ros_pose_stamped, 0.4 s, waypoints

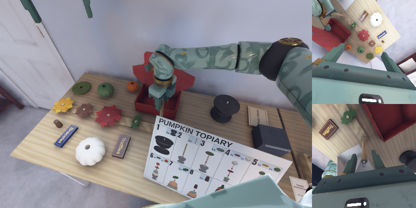R 479 -144 1006, 0 0 -100, 61 -80 0, 44. L 554 96 1336, 0 0 -100, 0 100 0, 110. Base. Head -15 50. Camera 110 -20 1474, 61 -16 -77, -26 -97 0
right_pose: {position: {x: 0.4789, y: -0.1445, z: 1.0063}, orientation: {x: -0.948, y: -0.320, z: -0.002, w: 0.000}}
right_gripper: {position: 0.0438}
left_pose: {position: {x: 0.5538, y: 0.0965, z: 1.3363}, orientation: {x: 0.000, y: -1.000, z: 0.000, w: 0.002}}
left_gripper: {position: 0.1100}
base: {forward: 0.0000, left: 0.0000, turn_left: 0.000}
head: {pan: -0.261, tilt: 0.880}

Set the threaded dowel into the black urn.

right_pose: {position: {x: 0.4789, y: -0.1445, z: 1.0003}, orientation: {x: -0.948, y: -0.319, z: -0.004, w: 0.000}}
right_gripper: {position: 0.0068}
left_pose: {position: {x: 0.5540, y: 0.0965, z: 1.3363}, orientation: {x: 0.000, y: -1.000, z: 0.000, w: 0.000}}
base: {forward: -0.0001, left: -0.0005, turn_left: 0.000}
